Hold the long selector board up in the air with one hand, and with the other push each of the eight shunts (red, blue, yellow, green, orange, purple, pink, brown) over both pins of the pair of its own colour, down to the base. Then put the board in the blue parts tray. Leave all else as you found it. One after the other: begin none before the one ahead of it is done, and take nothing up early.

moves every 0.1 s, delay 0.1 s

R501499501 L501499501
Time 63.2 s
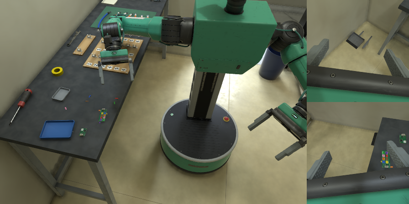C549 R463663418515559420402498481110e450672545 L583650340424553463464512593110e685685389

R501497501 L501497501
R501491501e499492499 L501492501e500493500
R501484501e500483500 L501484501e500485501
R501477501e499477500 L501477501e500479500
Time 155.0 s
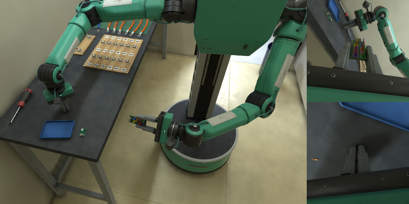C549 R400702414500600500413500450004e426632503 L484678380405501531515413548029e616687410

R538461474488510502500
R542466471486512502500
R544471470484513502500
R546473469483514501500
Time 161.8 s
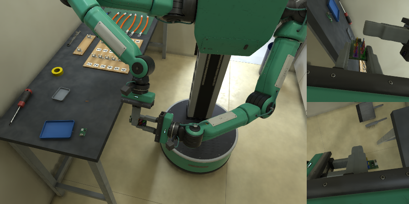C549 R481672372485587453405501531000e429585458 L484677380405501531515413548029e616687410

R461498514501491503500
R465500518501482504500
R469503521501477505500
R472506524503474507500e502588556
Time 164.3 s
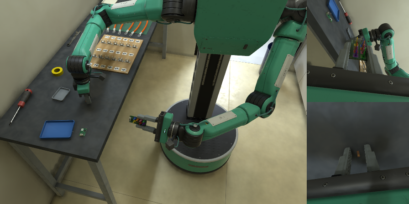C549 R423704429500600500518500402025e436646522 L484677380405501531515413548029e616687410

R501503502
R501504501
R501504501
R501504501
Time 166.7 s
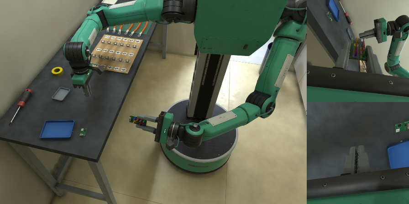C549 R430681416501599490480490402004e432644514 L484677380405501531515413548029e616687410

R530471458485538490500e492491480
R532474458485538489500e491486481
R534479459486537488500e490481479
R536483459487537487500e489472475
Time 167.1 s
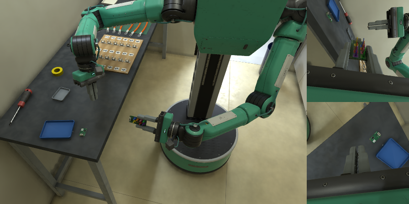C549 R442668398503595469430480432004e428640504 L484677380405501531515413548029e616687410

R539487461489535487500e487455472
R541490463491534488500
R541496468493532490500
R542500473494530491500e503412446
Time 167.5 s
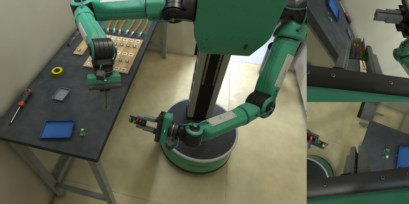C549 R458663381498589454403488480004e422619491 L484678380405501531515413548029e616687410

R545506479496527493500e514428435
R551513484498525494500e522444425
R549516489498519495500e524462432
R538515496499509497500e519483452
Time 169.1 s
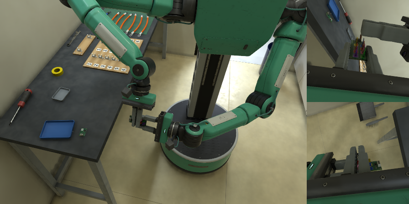C549 R483674371486588454405501531004e430584455 L484678380405501531515413548029e616688410

R502502506
R502501505
hold
R501500502
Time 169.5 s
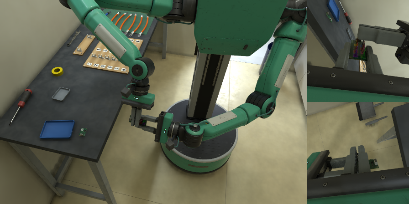C549 R482676373486588454405501530004e429586456 L484677380405501531515413548029e616688410

hold
hold
R502499502
R502500504
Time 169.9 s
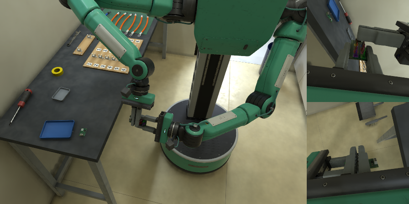C549 R482676373486588454405501531004e429586456 L484678380405501531515413548029e616688410

R502501505
R502502505
hold
hold
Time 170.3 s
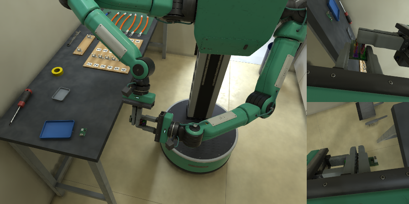C549 R483677375486587453405501531004e429587457 L484678381405501531515413548029e616688410

hold
R501499501
R501499500501500501509
hold
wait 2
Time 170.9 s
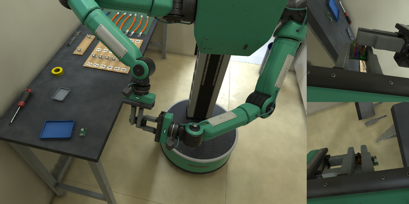C549 R483677374485588454405500531013e429586456 L484678380405501531515413548029e616688410

R501498500
R500496498
R499494495
R499496495499500500500
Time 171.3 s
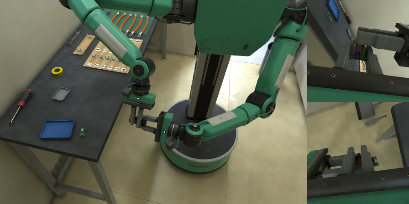C549 R483676374485588454405500531013e430586456 L484677380405501531515413548029e616688410

R500498497498500500487
R501500499
R501501500
R502501502
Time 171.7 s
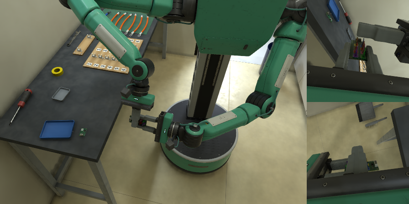C549 R482676372485587453405501531000e430586455 L484677380405501531515413548029e616688410

R502501503
R502502505
R502502506
R503502507
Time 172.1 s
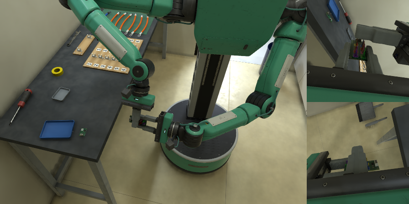C549 R482677373485587453405501531000e430586455 L484677380405501531515413548029e616688410

R503503507
R502502506500501500500
hold
hold
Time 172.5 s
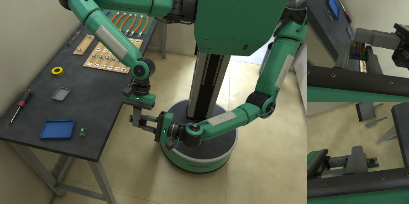C549 R483678374485587452405501531000e429587456 L484678381405501532515413548029e616688410

R500497498
R496494493
R488492492
R479493496
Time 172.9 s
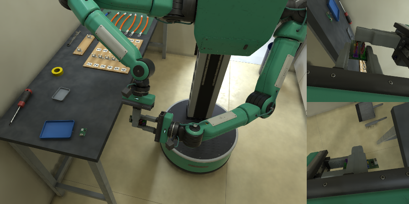C549 R482677373485587453405501531000e429587456 L484677380405501531515413548029e616688410

R468494503
R462494508500498500540
R471494510501487500540
R484492510501475501536 L501499501499500501500
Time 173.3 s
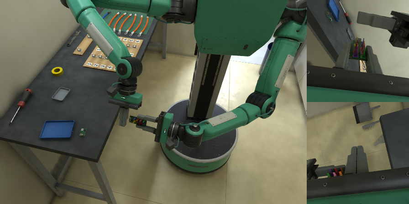C549 R469674373486587453405501530010e425593469 L484678380405501531515413548029e616688410

R495491510501469501500 L502499500492500503500
R501491511502467501500 L501499500483500505500
R505493512502466501500 L501499500475500508500
R508494511502465501500 L501499501470500510500
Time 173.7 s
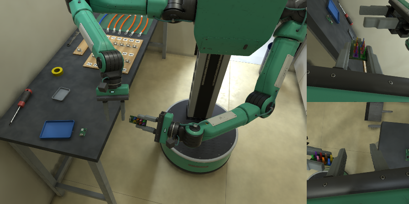C549 R465671377506588453401501489046e422610487 L484678380405501531518421558029e616688410

R510496510501465501500 L501499501468500511500
R511496509501466502500 L501498500467500512500
R512498508501466502500 L501499500467500511500
R513499507501466502500e500468481 L501499501469500510500
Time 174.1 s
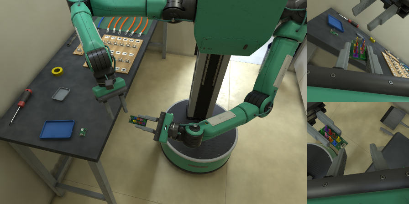C549 R468670381527589464419500441046e422614489 L484678380405500531528460587029e615689412

R515501507501465502500e502465475 L501499501475501509500
R516503506501467502500 L501499501483501506500
R515505503500477501500 L501499501491500503500
R513506501500488500500
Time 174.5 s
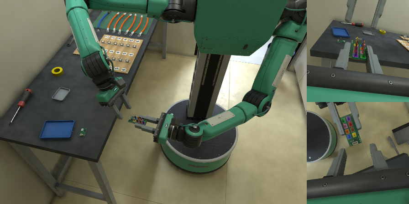C549 R474671383538591482458500409046e423600480 L484678380405500531531498595029e614689413

R507503501500495500500
R503500501
hold
hold
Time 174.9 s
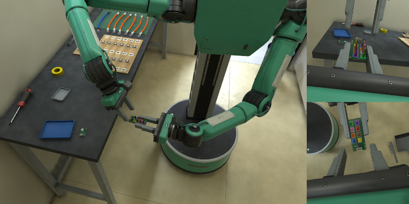C549 R477673383540591487468500405046e424596475 L484678380405500531531500595029e614689413

R503501500500500500496
R506505499
R507508498
R507510497
R505508498
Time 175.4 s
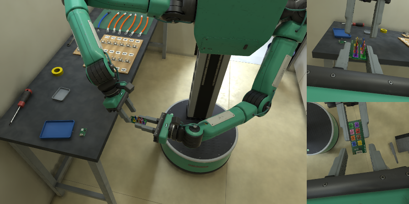C549 R479675383540591487469500405042e424595472 L484678380405500531531500595029e614689413

R504506500
L501498501
hold
R501499501
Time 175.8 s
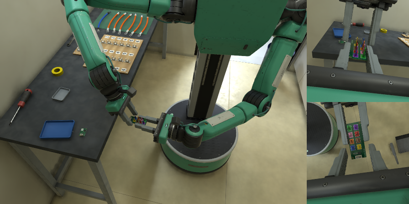C549 R480678382540591487469500405042e425593469 L484678380405500531531500595029e614689413

R501499501500500500495
hold
hold
R501499501499500501495
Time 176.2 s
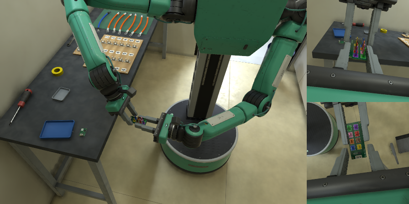C549 R480678382541590487469500405037e425593469 L484678380405500531531500595029e614689413

hold
R501499501500500500495
hold
R501498501500500500495
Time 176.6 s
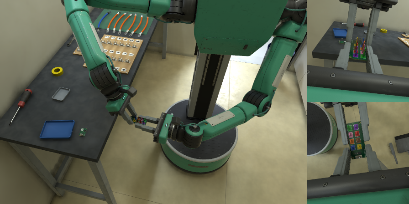C549 R480678382540591486469500405029e425593470 L484678380405500531531500595029e614689413

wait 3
R501499501
hold
hold
L502499501500500500517
hold
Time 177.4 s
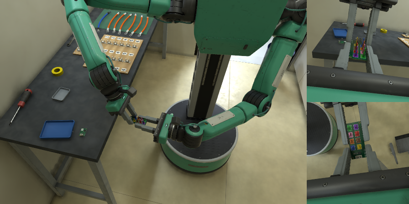C549 R480678382540591486469500405029e425593470 L484678380405500531531500595029e614689413

hold
hold
L502499500
L511499498
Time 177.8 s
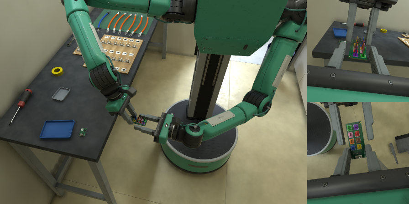C549 R480678382540591486469500405029e425593470 L484678380405500531531500595046e614689413

L522498494
L532499491
L537499489e524507499
L531499491
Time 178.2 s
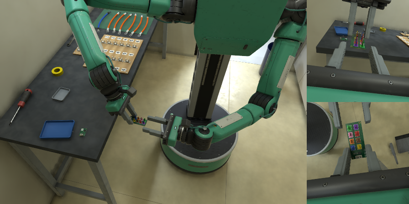C549 R480678382540591486469500405029e425593470 L494678377405500531531500595046e621691412

L522498494
L511498498
L504499500
hold
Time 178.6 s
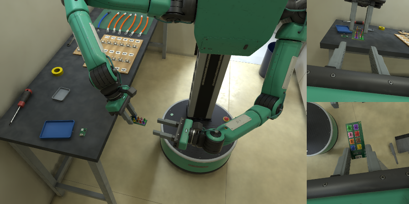C549 R480678382540591486469500405029e425594470 L502678374405500531531500595046e628693412

hold
R491499502500503500500
R479500504500509500500
R468501505500519500500
R462502505500528500500
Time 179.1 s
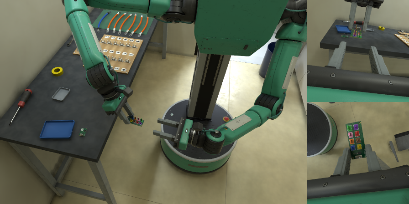C549 R476678382539591484463500407029e424597474 L502678374405500531531500595046e628693412

R463503505500532501500
R466503505500533501500e501559536
R469503505500533501500
R470503505501533501500
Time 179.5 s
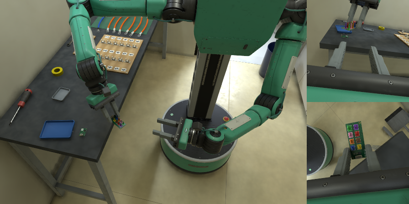C549 R459680384529590468426500432029e422619491 L502678374405500531531500595046e628693412

R471502504500533500500
R471502504500533500500
R471503504500533501500 L501499501
R472503504501533501500
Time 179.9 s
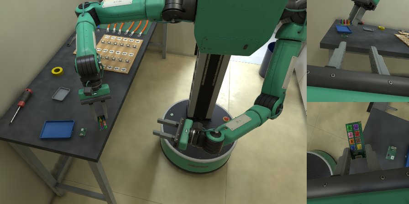C549 R446681385511591459403500475029e425633500 L502678374405500531531500595046e628693412

R473503504500532501500
R473503504500532501500e499496498
R473504504500533500500e497491494
R472504504500533500500e496488490
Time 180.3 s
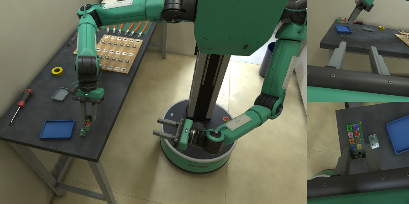C549 R434683386489591459403499523029e426635501 L502678374405500531531500595046e628693412

R471505504500533500500e495485488
R470505504500532500500e494478484
R469507504501532500500
R467510504500532500500
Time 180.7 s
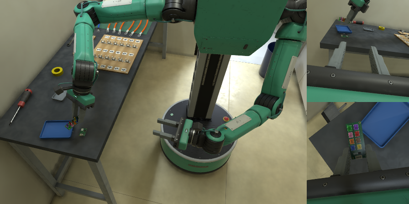C549 R421686388472591469426499567029e424629497 L502678374405500531531500595046e628693412

R463515505500529500500e493438467
R462518506500525500500
R475517505500514500500
R488514503
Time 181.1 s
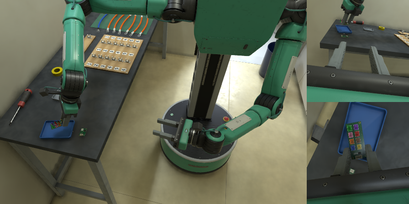C549 R405693389462591485461499592029e422607484 L502678374405500531531500595046e628693412

R497508503
hold
hold
hold
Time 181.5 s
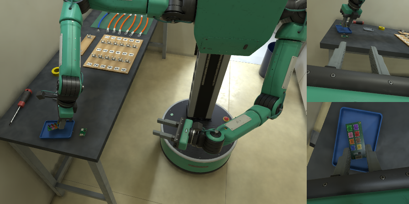C549 R401698390461591486464499593029e422604480 L502678374405500531531500595046e628693412

R501498501
R501501501500502500500
R501506499500504500500
R502509499500504500500
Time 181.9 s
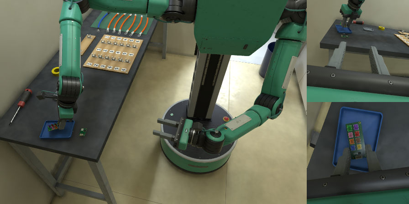C549 R401699389461591487466499594029e422603479 L502678374405500531531500595046e628693412

R503510499500503500500
R502506500
R501502501
hold
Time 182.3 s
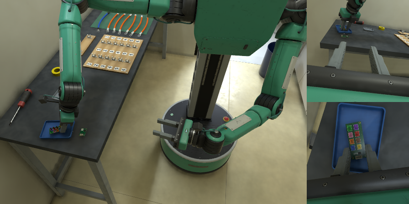C549 R402703388460591488469499595029e423599472 L502678374405500531531500595046e628693412

hold
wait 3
R501497501
hold
hold
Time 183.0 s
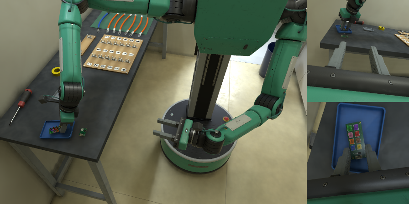C549 R402703388460591488469499595029e423599472 L502678374405500531531500595046e628693412

hold
R501500502
R501502502
R501503501
R502503501
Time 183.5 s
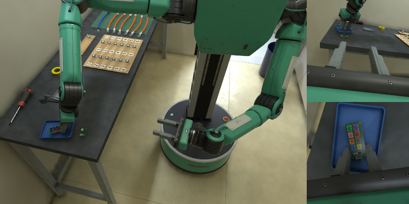C549 R402703389460591488469499595029e423600472 L502678374405500531531500595046e628693412

R501498501
hold
hold
hold
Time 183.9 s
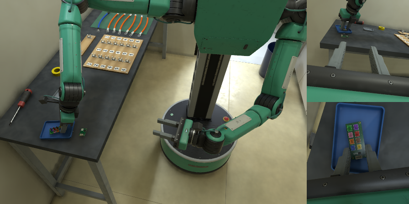C549 R402704388461591488469499595029e423599472 L502678374405500531531500595046e628693412

hold
hold
R501498502500500500513
hold
hold
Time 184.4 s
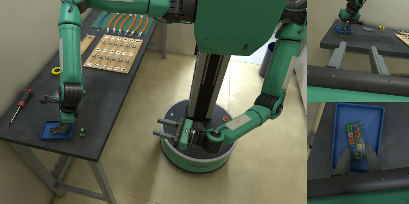C549 R402703388461591488469499595030e423599472 L502678374405500531531500595046e628693412

hold
hold
R502492501
R503484501
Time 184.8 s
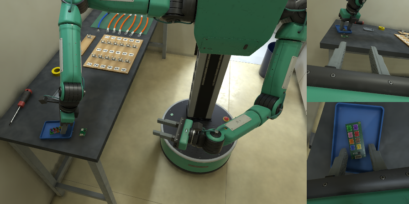C549 R402703389461591488469499595042e423599472 L502678374405500531531500595046e628693412

R505472502
R506462503
R509457504
R510458504
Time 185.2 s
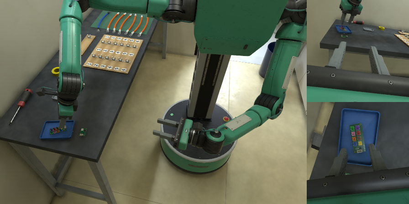C549 R404690389460591488469499595042e422602480 L502678374405500531531500595046e628693412

R509466504
R507474504
R505485504
hold
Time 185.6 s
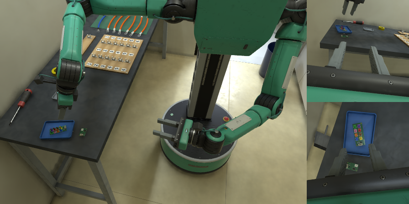C549 R407677389461591488469499595042e422613488 L502678374405500531531500595046e628693412

hold
hold
hold
hold
R500499504
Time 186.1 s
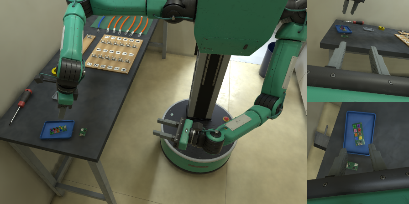C549 R407677390460591488469499595042e422614488 L502678374405500531531500595046e628693412

hold
hold
hold
hold
